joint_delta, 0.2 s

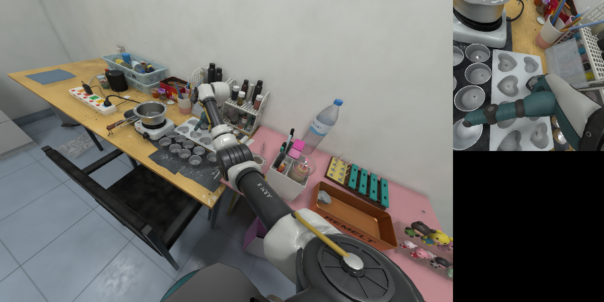R joints 72 18 48 13 -88 0, 682 -402 52, -26 11 -96, 94 -18 -28, 96, tips 95 -23 82, 20 42 63, 3 136 116, -12 104 122, -21 37 55. Torso joints 172. Base. Head -38 36. Camera 169 -58 543, 49 -49 -72, -60 -79 13

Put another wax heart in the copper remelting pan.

R500500501500499500499t500501501i500500500m504504497r499495501l500500500
